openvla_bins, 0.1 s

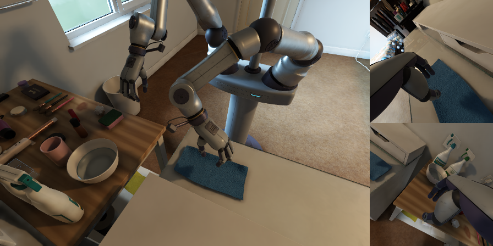R -183 -119 742, 6 67 74, -46 68 -58, 44, tips 17 21 137, 25 81 138, 6 82 138, -15 82 134. L 93 120 625, 6 70 71, -83 -37 43, 45, tips 16 -20 137, 25 -82 138, 6 -82 137, -15 -83 134. Camera 1358, -5 -69 -73

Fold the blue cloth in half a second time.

128 128 128 128 128 128 108 128 128 128 128 128 128 128 128 128 128 128 128 125 129 129 128 124 124 109 128 128 128 128 128 128 128 128 128 128 128 128
